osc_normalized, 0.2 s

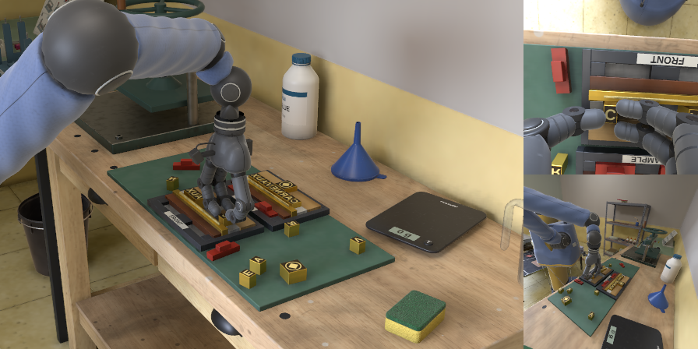R 483 -625 926, -4 2 -100, 51 86 0, 11, tips 0 -18 159, 15 16 160, -15 16 161. Base. Camera -680 -1281 1626, 81 41 -42, 45 -89 1

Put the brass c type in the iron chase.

[-0.004, -0.007, -0.015, 0.000, 0.000, 0.000, 1.00, 0.000, 0.000, 0.000, 0.000, 0.000, 0.000, 0.000, 0.000, 0.000, 0.000, 0.000, 0.000]
